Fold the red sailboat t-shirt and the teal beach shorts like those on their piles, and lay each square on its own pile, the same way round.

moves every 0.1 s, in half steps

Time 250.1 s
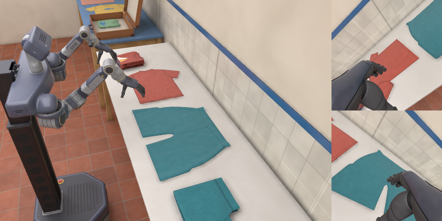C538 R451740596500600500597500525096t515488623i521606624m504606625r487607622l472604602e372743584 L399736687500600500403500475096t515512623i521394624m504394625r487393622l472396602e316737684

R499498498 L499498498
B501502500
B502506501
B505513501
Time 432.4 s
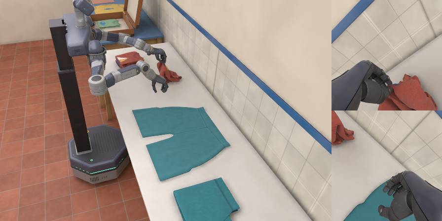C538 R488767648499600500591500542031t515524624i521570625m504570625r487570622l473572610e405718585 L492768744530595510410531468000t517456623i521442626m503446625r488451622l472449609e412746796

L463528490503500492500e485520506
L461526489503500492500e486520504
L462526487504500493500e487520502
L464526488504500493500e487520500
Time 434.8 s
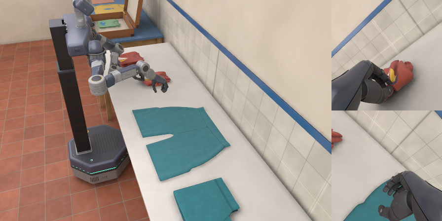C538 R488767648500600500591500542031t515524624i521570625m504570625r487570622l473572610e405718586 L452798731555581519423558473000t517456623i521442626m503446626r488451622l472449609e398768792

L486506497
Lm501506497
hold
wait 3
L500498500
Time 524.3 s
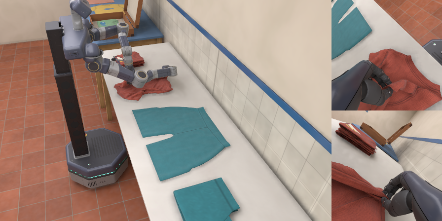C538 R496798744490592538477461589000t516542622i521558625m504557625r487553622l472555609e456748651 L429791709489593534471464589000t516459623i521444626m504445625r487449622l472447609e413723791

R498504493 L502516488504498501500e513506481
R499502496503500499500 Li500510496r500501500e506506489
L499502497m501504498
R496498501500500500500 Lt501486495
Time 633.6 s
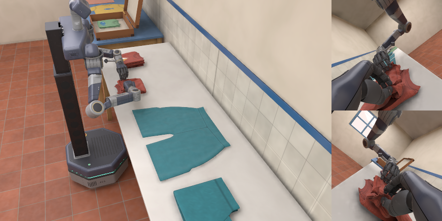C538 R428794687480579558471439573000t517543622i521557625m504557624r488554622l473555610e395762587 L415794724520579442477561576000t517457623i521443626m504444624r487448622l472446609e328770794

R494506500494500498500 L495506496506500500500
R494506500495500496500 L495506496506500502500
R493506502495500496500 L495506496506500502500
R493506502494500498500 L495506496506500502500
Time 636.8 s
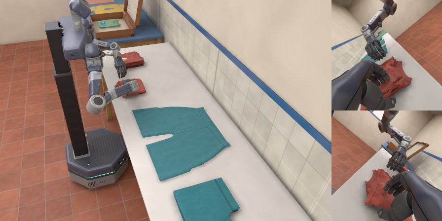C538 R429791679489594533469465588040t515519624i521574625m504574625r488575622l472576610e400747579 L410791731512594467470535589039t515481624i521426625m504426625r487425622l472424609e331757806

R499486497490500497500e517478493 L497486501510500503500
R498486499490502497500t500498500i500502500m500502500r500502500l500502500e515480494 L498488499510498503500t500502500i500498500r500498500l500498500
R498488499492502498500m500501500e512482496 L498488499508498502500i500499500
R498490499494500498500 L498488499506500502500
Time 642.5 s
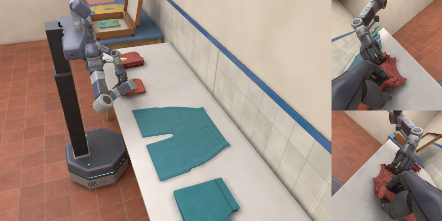C538 R424803686492597523468475592012t517539620i521564624m504569624r487569622l472571609e409748582 L412803722510595471469531590009t516460620i521438624m504434624r487435622l472433609e340759807

R499500502506500502500t499498501i500498500m500497500r500495500l500495500 L498502499492500498500t501493498i500506499m500505499r500504500l500504500
R499500502508500502500t499496502i500499500r500496500l500496500 L499502497492500498500r500504500
R497500503508500502500m500498500r500497500l500497500 L499502497492500498500i500506499m500504500r500504500l500503500
R497500503510500503500l501497500 L498504499490500497500l500502500
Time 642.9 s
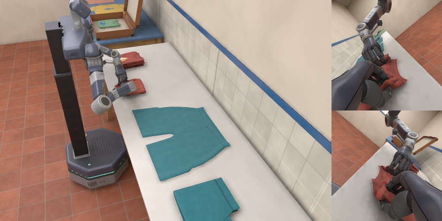C538 R424803687491595528469470590013t516536622i521562624m504566624r487563622l472565609e406750582 L412803721513593465470537588005t516459621i521440624m504437624r487438622l472437609e337761805

R497500501510500503500t500501500i500498500m500498500r500498500e489510503 L498504499490500497500t500492498i499507498m500504500r500503499l500502500
R497500501510500503500t501508498i500495499m500497500 L498504499489500496500t500491497m500504499r501503499l500502500e489508490
R497500501511500504500t501512496i500493498m500496499r500498500l500499500 L498504499487500496500t501490497i500508498m500504499r501503499l500502500
R497502503513500504500t501512496i500493498m500496499l500498500 L498504499487500496500t501490496i500509497m501504499r500503500l500502500
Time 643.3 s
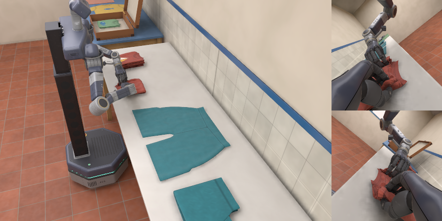C538 R424803688488592536470462587006t516540621i521560624m504562624r487561622l473563609e403753583 L412803721515589457471545584004t516458621i520440625m504439624r488440622l472440609e333763803

R497502501515500505500m500496500r500498500 L501502498485500495500t501490496m501505499r500503500
R497500501517500506500t501509497i499493498l500498500 L501502498487500496500t501489496r500503500l500501500
R499502502519500506500t501509497i499492498m501497500r500498500l500498500 L498502499492500498500i500510497
R500502500515500505500t501510497m501496499r500498500 L497502501496500499500l500501500
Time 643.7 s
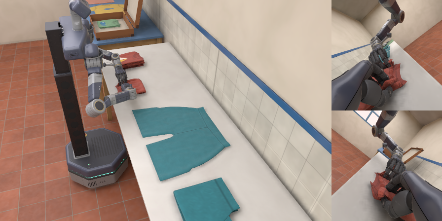C538 R424803688484586548472450582003t516542621i520560624m504560624r487559622l473560609e397758585 L412803721518584450472553580003t517458621i521440625m504440624r487442622l472441609e329766799

R498500499508500502500i500491498r500498500l500498500 Lm500505499r500502499
R497500501504498501500t501511496i500490497m500496499r500498499l500498500 L498500499498500499500t500488496l500501500
Rm500496499r500498499 Li499511496m500505498r500503500
R498500499502500501500i500489497m500495499r500498500l500498500 L498502499498500499500m500505498l500502500
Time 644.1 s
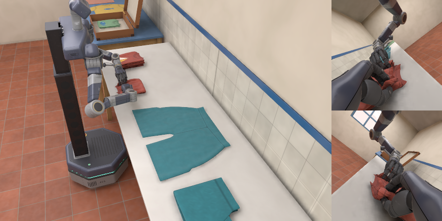C538 R424803689483584551472446579002t516542622i521560625m504559625r487556621l473558609e395760586 L412803721519584448473555579002t517458622i522440625m504441625r487443622l472442609e329766798

R499500497t501512495 Lt501487495i499512496m500506498r500503500
hold
Rt501514495i499489496m500495498r500498500l500499500
hold
Ri499488496m500495498l500499500
Rl500499500 Li499512496l501501500
Rt501514494m500494498r500499500
Rl500499500
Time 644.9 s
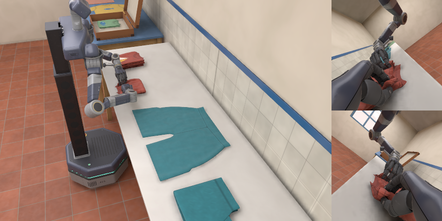C538 R424803688482584552472445579002t516542622i522559626m504558625r487553622l472555609e395760586 L412803720519583448473556579002t517458622i521441625m504441625r487445622l473445609e328767797

Rt501515494 Lm500506498r501503499
Ri498487496r500499499 Lt501486495
Lt501486494
Rm501494497r500499500l500499500 Li499513495
Ri500487495r500499500 Lt501485494m501507497
Rt502516494
hold
Rr500499500 Ll500501500
R498502499i499486495
hold
Rt501516493m500493497
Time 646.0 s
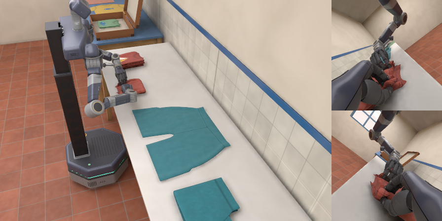C538 R424803688482584552472445579001t516542623i522559626m504558625r487552622l472554609e395760586 L412803720519583448473556579002t517458622i521440626m504441625r488445622l473446609e328767797

hold
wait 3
R500496500499502502500 L500496500499500502500
R500490500 L500492500
R500486500499502502500 L500488500499498502500
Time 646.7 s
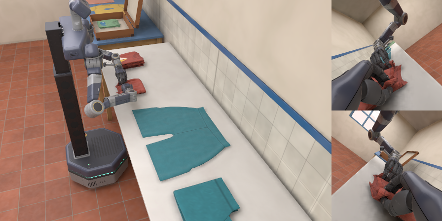C538 R424802688482584552474445579001t516542623i522559626m504557625r487552622l472554609e395760586 L413802721518583447472556578002t517458622i521440626m504442625r488446622l473446609e329767798

R500484500501504503500r500499500 L499484502499496502500
R500482500501504503500 L499482502499496502500
R500482500499504502500e502488492 L500482500499496502500
R500482500499504502500 L500482500497496501500
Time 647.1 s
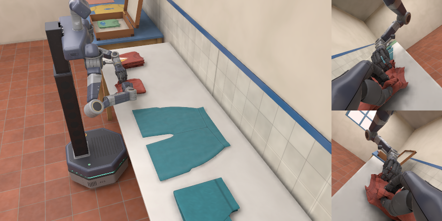C538 R424798688482583552477445580001t516542623i522559626m504557625r487551622l472554609e394758585 L413798721518583447469556577002t517458622i521440626m504442625r488447622l473446609e328765799

R501482498499504502500 L499482502497496501500
R499482497501504503500 L499484502499496502500
R498484499 L498484499499496502500
R500486500499502502500 L498486499499498502500
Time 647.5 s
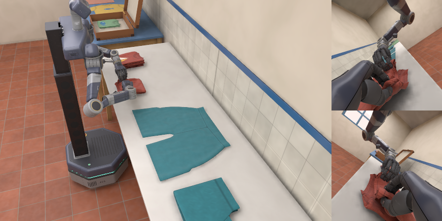C538 R425795688482583553480444581001t516542623i522559626m504557625r487551622l472554609e394757584 L413795721519583447466556576002t516458622i521440626m504442625r488447622l473446609e327764799

R500488500499502502500 L499488502499498502500
hold
R498498499
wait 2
R498502499 L498504499
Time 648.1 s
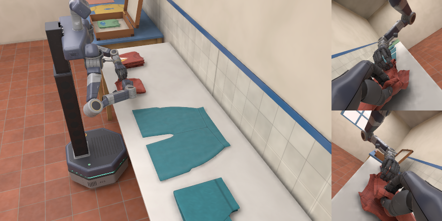C538 R425794688482583553481444581001t516542623i522559626m504557625r487551622l472554609e394756583 L413794721518583447465556575002t516458622i521440625m504442625r488447622l473446609e327764800

R497504501499498497500 L498508499503502499500
R495508503499496497500 L496510501503504497500
R495508503499496496500 L496512501503504497500
R497508503499496496500 L497512501503504499500
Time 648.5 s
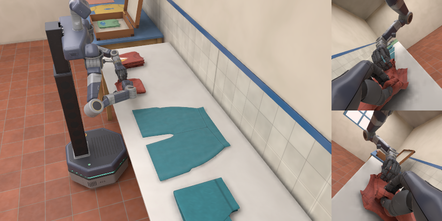C538 R424795689482584552478445581001t516542623i522559626m504557625r487551622l472554609e395757584 L413796722518584448467555577002t516458622i521440625m504442625r488447622l473446609e328764800

R497508503499496496500 L496514501503506499500
R497510503499496497500 L496514501503504497500
R495510503499496497500 L498512499503504497500
R496508501499496497500 L498510499503504499500
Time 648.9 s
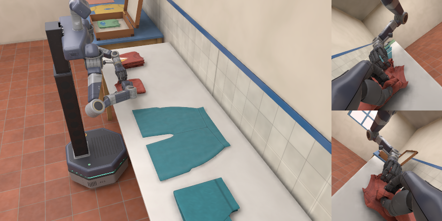C538 R424798689483584551474446580001t516542623i522559626m504557625r487551622l472554609e396758584 L413799722518584450471554579002t516458622i521440626m504442625r488447622l473446609e329765799

R496506501499496497500 L497508501
R498502499t500511496i499489496m500495498r500501500l500501500
R499498497t499501499i499495498m500499499r500506500l500505500 L496502499
R499496496t499494501i499500499m500501500r500508500l500507500
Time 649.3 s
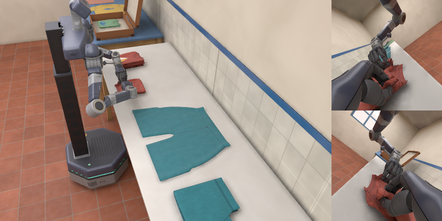C538 R424798689482585550472447580002t516541623i522559626m504558625r487552622l472554609e397758585 L412801722517585450472553580002t517458622i521440626m504442625r488447622l473446609e329765799

Rt499491502i499502500m500504500r500508500l500507500
R501496498t499491502i500503500m501504500r500506500l500506500
R501496498t500493501i500504500m500504500r500505500l500505500
R499498497m500503500l500504500
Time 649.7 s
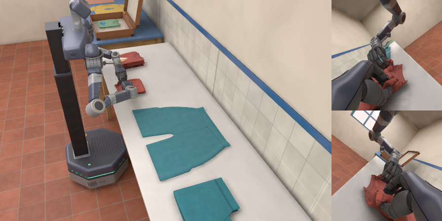C538 R424798689483585550472447580014t515532625i521561626m504561625r487561622l472563609e397757584 L412801722517585450472553580002t517458622i521440626m504442625r488447622l473446609e329765799

R499496496i500503500m500503500r500503500l500503500
R502494488497500497500t500497499i500504500m500504500r500504500l500504500
R504492480495500496500
R507492479490500497500t500494500i500506500m500506500r500506500l500507500e507474485
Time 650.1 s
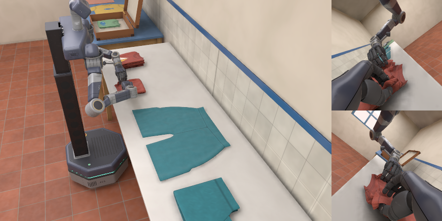C538 R425797686484586548472449581023t515527624i521566625m504566625r487567622l472568609e396756583 L412801722517585450472553580002t517458622i521440626m504442625r488447622l473446609e329765799

R506490481489500496500t500497500i500504500m500503500r500504500l500504500e513470485
R504488489489500496500t500494500i500506500m500506500r500506500l500506500
R501488496487500496500t500497500i500503500m500503500r500503500l500503500
R499488502487500496500t500494500i500505500m500506500r500505500l501505500
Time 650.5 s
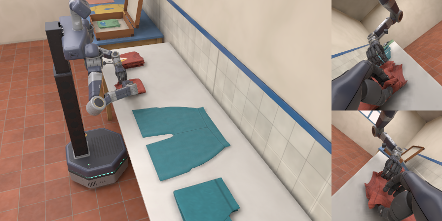C538 R426795683486590541471456585034t515522624i521572625m504571625r487572622l472574609e400750581 L412801722517585450472553580002t517458622i521440626m504442625r488447622l473446609e329765799

R499488504487500496500t500496500m500503500
R499488504485500495500t500495500i500505500m500505500r500505500l500505500
R499488502485500493500
R499490502487500494500t500495500i500504500m500504500r500504500l500504500
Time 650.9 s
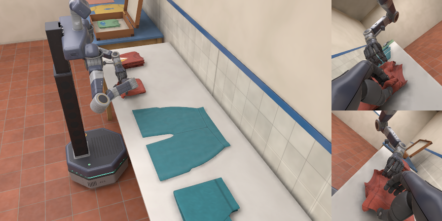C538 R427793684489595531469468589044t515517624i521577625m504577625r487577622l472580609e407744580 L412801722517585450472553580002t517458622i521440626m504442625r488447622l473446609e329765799

R497490501487500496500i500503500m500503500l500503500
R497490503489500496500t500496500i500504500m500504500r500504500l500504500
R499490504489500494500t500497500i500503500e531472502
R499492502491500495500t500497500i500503500m500503500r500503500l500503500e528472503
